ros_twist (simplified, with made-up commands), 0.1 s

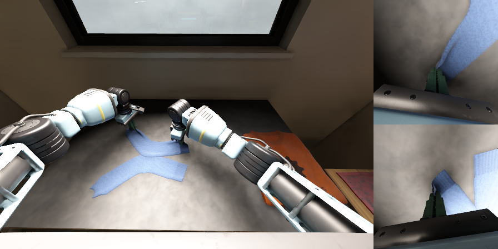R 562 28 826, 1 0 -100, -94 34 -1, 3. L 661 303 827, 1 -1 -100, -94 34 -2, 2. Base. Head 0 46. Camera 181 0 1344, 70 0 -72, 0 -100 0

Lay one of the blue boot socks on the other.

right_twist: {linear: {x: -0.040, y: 0.014, z: 0.116}, angular: {x: 0.00, y: 0.00, z: 0.00}}
right_gripper: {position: 0.000}
left_twist: {linear: {x: -0.044, y: 0.017, z: 0.117}, angular: {x: 0.00, y: 0.00, z: 0.00}}
left_gripper: {position: 0.000}
cmd_vel: {linear: {x: 0.000, y: 0.000}, angular: {z: 0.00}}
head: {pan: 0.00, tilt: 0.00}
